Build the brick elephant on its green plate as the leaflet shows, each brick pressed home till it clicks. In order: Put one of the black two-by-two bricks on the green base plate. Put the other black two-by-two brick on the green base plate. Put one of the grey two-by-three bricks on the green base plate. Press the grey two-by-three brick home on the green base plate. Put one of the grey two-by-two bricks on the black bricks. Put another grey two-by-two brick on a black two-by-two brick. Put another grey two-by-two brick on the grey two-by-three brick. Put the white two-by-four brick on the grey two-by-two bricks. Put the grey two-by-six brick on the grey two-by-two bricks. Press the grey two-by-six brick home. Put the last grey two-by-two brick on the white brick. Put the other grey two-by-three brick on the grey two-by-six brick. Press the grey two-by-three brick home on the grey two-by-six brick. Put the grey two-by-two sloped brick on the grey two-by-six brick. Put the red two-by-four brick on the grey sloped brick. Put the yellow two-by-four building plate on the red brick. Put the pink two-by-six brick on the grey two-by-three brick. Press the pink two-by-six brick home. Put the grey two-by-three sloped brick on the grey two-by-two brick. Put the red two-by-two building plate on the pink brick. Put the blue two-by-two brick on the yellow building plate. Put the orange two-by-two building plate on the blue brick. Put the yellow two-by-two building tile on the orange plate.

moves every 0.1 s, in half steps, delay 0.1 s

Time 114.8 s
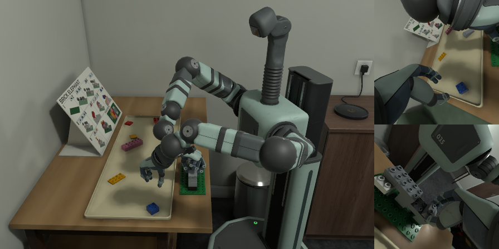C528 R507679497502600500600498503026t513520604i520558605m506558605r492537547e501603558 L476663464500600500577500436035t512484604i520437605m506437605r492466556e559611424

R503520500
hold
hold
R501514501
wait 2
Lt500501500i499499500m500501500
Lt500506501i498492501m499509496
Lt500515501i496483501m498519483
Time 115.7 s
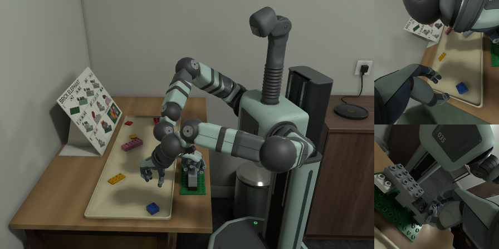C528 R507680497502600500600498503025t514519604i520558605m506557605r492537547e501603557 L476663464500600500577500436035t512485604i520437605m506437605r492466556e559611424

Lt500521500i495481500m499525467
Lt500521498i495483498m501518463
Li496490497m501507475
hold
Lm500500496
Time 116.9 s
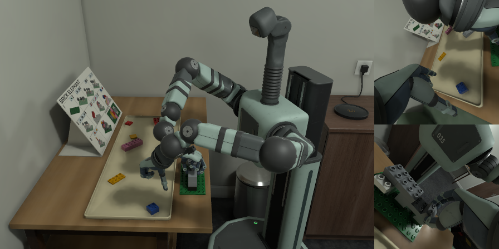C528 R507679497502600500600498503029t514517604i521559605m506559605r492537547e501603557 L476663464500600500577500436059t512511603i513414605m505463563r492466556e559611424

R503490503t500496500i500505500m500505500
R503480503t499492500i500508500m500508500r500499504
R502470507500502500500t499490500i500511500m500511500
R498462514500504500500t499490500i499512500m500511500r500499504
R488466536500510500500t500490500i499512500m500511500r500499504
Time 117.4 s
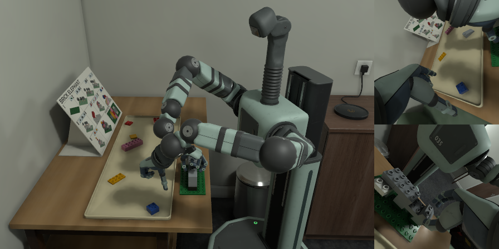C528 R508675497502600500600498503044t513511604i521567605m506567605r492536549e502601559 L476663464500600500577500436059t512511603i513414605m505463563r492466556e559611424

R478482564500520500500t500489501i499512500m500511500r500499504e484490570
R469496589500528500500m500509500r500499504
R463500607500532500500t500495500i500504500
R460500616500534500500t500498500
R460500616500536500500
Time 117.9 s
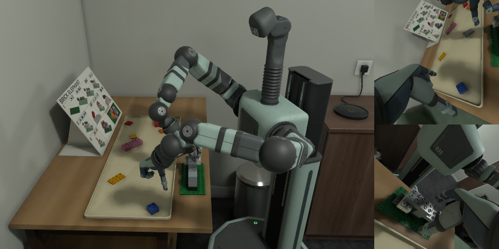C528 R500671516502600499598498482073t513497605i520583605m506582605r492534555e500597580 L476663464500600500577500436059t512511603i513414605m505463563r492466556e559611424

R461500614501536501500e518502607
R461500614503536500500
R460498616503536500500
R460498616501536501500
R461500614501536501500
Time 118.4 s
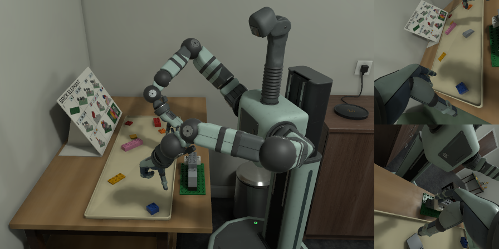C528 R489671548501600499586498450074t513496605i520583605m506582605r492534555e506597610 L476663464500600500577500436059t512511603i513414605m505463563r492466556e559611424

R461500614503536500500
R460498613503534500500
R459498615501534501500e527508539
R459500615501536501500
R457500616503536500500
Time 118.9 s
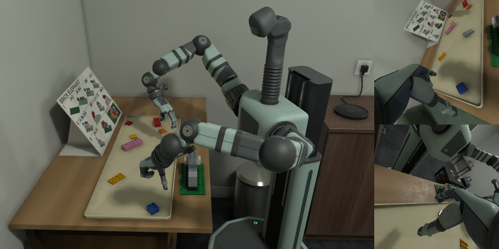C528 R477671579501600499565499424074t513496605i520583605m506582605r492534555e517599626 L476663464500600500577500436059t512511603i513414605m505463563r492466556e559611424

R457504616503536500500
R459514615503536503500
R461530609503534503500
R465548602503532500500
R474558580503526500500
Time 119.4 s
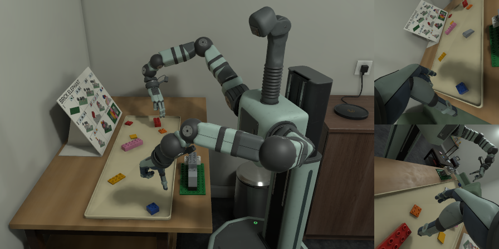C528 R466675611500600499535499406074t513496605i520583605m506582605r492534555e519603632 L476663464500600500577500436059t512511603i513414605m505463563r492466556e559611424

R485556549501516501500
R494542524501508501500
R500524508
R501508499
R503502497
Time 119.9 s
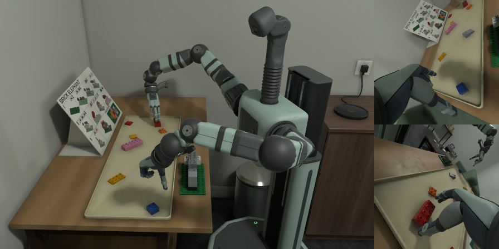C528 R461688624500600500521500402074t513496605i520583605m506582605r492534555e515611635 L476663464500600500577500436059t512511603i513414605m505463563r492466556e559611424

hold
hold
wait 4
R503496497
R503496494
hold
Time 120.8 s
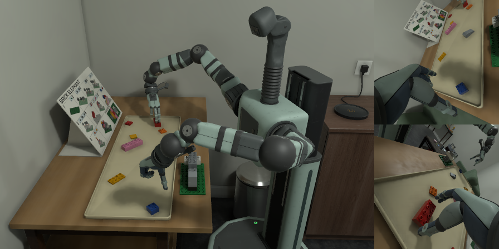C528 R461688623500600500522500402074t513496605i520583605m506582605r492534555e515611635 L476663464500600500577500436059t512511603i513414605m505463563r492466556e559611424

hold
R503498500
R503500500
R504506498
R504512498
R503516497
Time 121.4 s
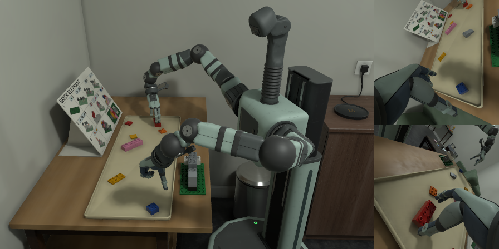C528 R461689623500600500522500402074t513496605i520583605m506582605r492534555e515612635 L476663464500600500577500436059t512511603i513414605m505463563r492466556e559611424

R503518497t500501500i500498500m499498500
R504516498t500504500i500495500m499495500
R503512500t500504500i500495500m500495500
R501506499t500504500i500495500m500495500
Rt500504500i500495500m500495500
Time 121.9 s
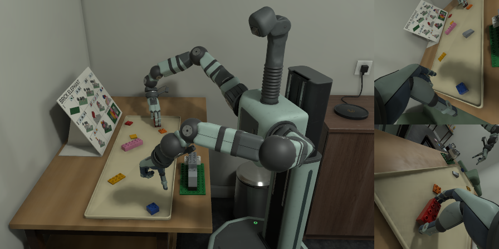C528 R461694623500600500522500402066t513500605i520578605m505578605r492534555e515614636 L476663464500600500577500436059t512511603i513414605m505463563r492466556e559611424

Rt500504500i500495500m500495500
R503498500t500501500i500495500m500495500
Rt500504500i500498500m500498500
R504498498t500517500i500494500m500494499r500500498
R504490493500504500500t501529498i499489500m500489498
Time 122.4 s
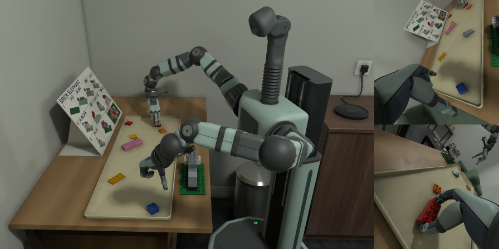C528 R461694623500600500522500402061t513501604i520574605m505574605r492534555e514614636 L476663464500600500577500436059t512511603i513414605m505463563r492466556e559611424

R504476481500508500500t502531497i499486500m500487498r500500498e510500507
R504450455500516500500t502531496i499484499m500485498r500500498
R506426429500526500500r500500498
R509424423500530500500r500500498
R509440429500528500500m499485497r500500498e524530530
